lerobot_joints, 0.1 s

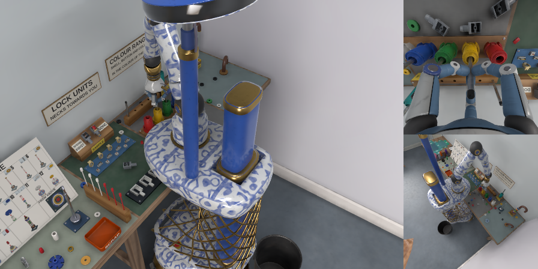R joints 20 27 -6 131 7 22 -92, 367 -143 131, 1 0 -100, 50 87 0, 4, tips 0 -11 131, 9 5 131, -8 5 131. Torso joints 585. Base. Camera -625 876 1376, 40 -56 -72, -81 -58 0
{"j1.pos": 20.0, "j2.pos": 26.8, "j3.pos": -5.7, "j4.pos": 131.5, "j5.pos": 7.3, "j6.pos": 21.7, "j7.pos": -91.9, "grip.pos": 3, "thumb_x.pos": 0.0, "thumb_y.pos": -10.5, "thumb_z.pos": 130.9, "index_x.pos": 9.1, "index_y.pos": 5.0, "index_z.pos": 131.4, "middle_x.pos": -8.0, "middle_y.pos": 4.5, "middle_z.pos": 131.5, "t1.pos": 584.5, "forward.pos": 0.0, "left.pos": 0.0, "turn_left.pos": 0.0}

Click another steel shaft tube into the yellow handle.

{"j1.pos": 19.9, "j2.pos": 26.8, "j3.pos": -5.7, "j4.pos": 131.5, "j5.pos": 7.3, "j6.pos": 21.7, "j7.pos": -91.8, "grip.pos": 4, "thumb_x.pos": 0.0, "thumb_y.pos": -11.6, "thumb_z.pos": 130.9, "index_x.pos": 10.6, "index_y.pos": 5.4, "index_z.pos": 131.6, "middle_x.pos": -9.5, "middle_y.pos": 5.0, "middle_z.pos": 131.7, "t1.pos": 584.5, "forward.pos": -0.1, "left.pos": 0.2, "turn_left.pos": 0.0}
